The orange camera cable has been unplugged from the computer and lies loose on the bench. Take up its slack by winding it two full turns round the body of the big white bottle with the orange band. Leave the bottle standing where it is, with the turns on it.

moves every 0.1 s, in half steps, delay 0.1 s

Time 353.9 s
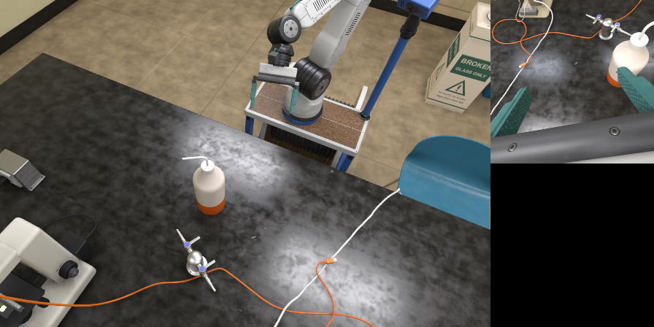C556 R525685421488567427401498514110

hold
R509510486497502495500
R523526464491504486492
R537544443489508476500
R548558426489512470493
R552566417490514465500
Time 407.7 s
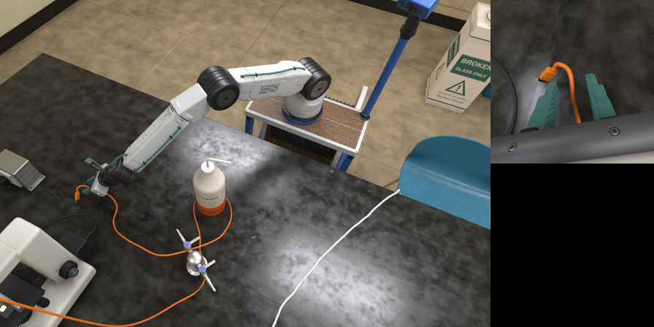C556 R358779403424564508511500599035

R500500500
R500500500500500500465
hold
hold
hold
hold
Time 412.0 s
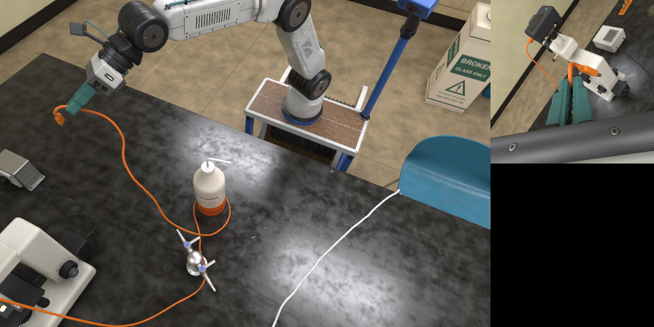C556 R410632368433550445459537583005

hold
hold
hold
hold
hold
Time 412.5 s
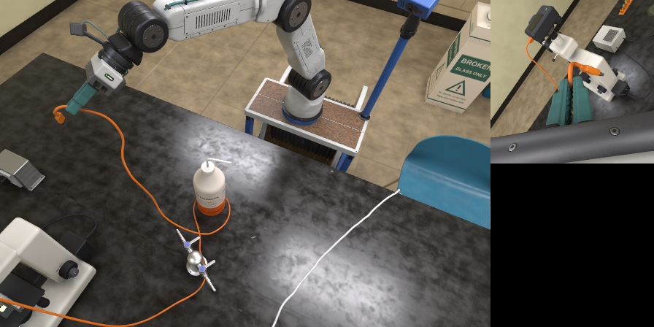C556 R410632368433550445459537583005

hold
hold
hold
hold
hold
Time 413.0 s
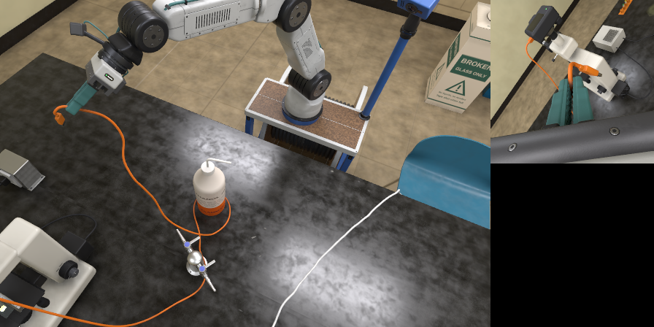C556 R410632368433550445459537583005

hold
R477514527502504498500
R453530555503510495500
R434544576503514495500
R428550585505516495500
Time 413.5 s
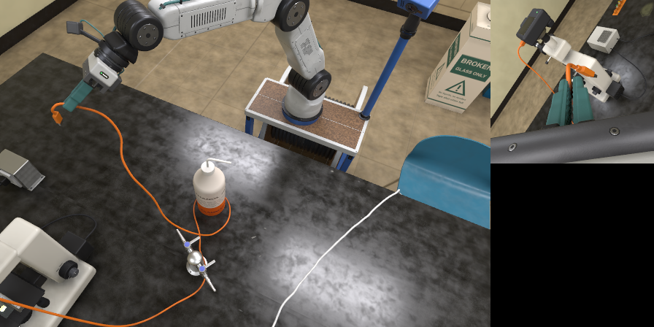C556 R403636376431552449464537586005

R426554592505516493500
R428556591505516493500
R430558593503516495500
R432562592503516495500
R436564592503516493500
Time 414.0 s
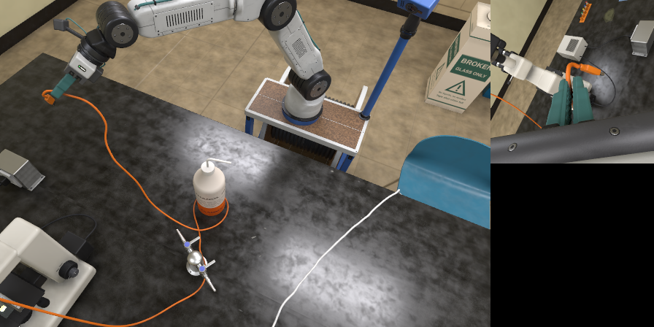C556 R383652402428557462479535591005

R442568590503516493500
R448572591503514495500
R452576590505514495500
R456578589503514493500
R460582588503514493500
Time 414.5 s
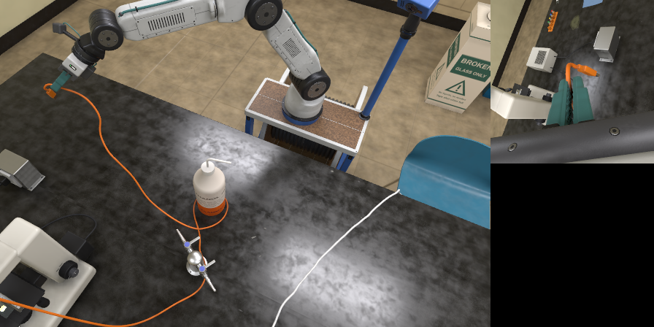C556 R367672427427563474495533594005

R464582590503512493500
R468584589501512496500
R470586590502514498500
R474586589502514498500
R476588589502512498500
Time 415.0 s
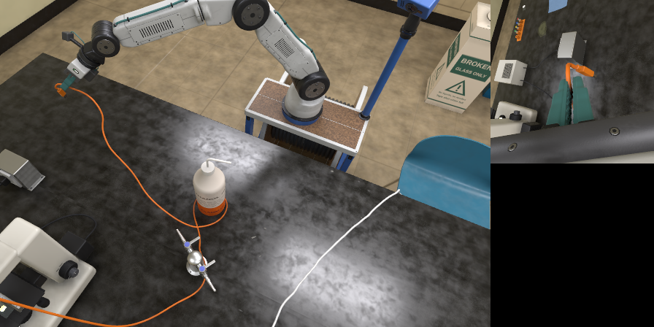C556 R358696452427566483508532594005

R479586591500512500500
R481586590500512500500
R485586591500512500500
R493586592500512500500
R503586591500512500500
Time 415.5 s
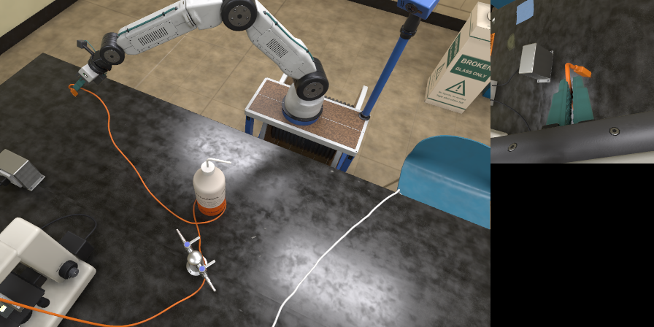C556 R352721477426567492519532593005

R517588588502512500500
R533584585500512500500
R555578576500512500500
R576572566498512500500
R593560550494512499500
